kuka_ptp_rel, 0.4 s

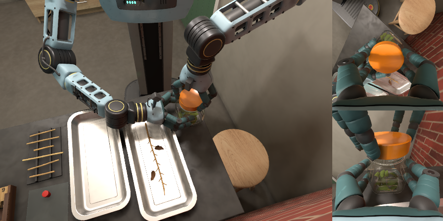R joints 36 22 -56 86 114 -52 11, 422 111 57, -15 97 -21, 99 15 0, 70, tips 19 -43 131, 19 43 131, -19 46 132, -19 -46 131. L joints 118 39 -117 114 -74 74 120, 421 128 120, 1 0 -100, 61 79 0, 60, tips 19 35 130, 19 -40 131, -19 -41 131, -19 35 131. Torso joints 613. Base. Camera 771 31 635, -52 2 -86, 5 100 0

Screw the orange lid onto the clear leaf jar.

R: GRIP(54.9)
L: PTP_REL {A1 -3.87, A2 1.06, A3 4.22, A4 0.01, A5 -2.55, A6 2.42, A7 -45.51}
L: GRIP(45.1)
L: SET_index({index_x 1.0, index_y 0.1, index_z -0.1})
L: SET_middle({middle_x 1.0, middle_y 0.1, middle_z 0.0})
L: SET_ring({ring_x 1.0, ring_y 0.1, ring_z 0.0})
